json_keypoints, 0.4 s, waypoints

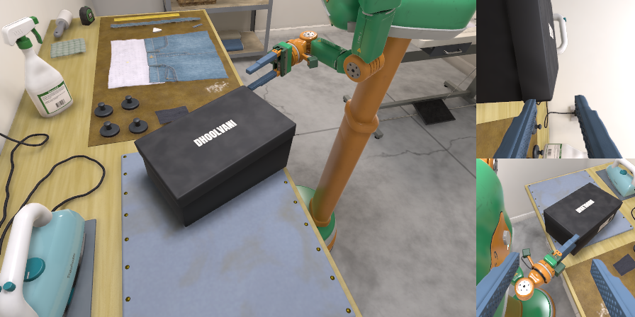R 224 -66 465, 3 73 -68, 99 -12 -8, 80. L 297 133 160, 70 70 -14, 12 8 99, 42. Camera 311 821 583, 1 -68 -73, -100 -5 3
{"right": {"points": [219.9, -153.7, 546.8, 174.5, -59.8, 469.3, 273.5, -71.8, 461.2]}, "left": {"points": [212.6, 49.8, 177.5, 301.0, 135.7, 191.2, 293.2, 130.9, 129.5]}}

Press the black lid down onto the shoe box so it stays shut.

{"right": {"points": [219.9, -153.7, 546.9, 174.5, -59.8, 469.2, 273.5, -71.9, 461.3]}, "left": {"points": [217.2, 48.1, 192.9, 299.8, 135.7, 184.8, 296.1, 132.7, 158.5]}}
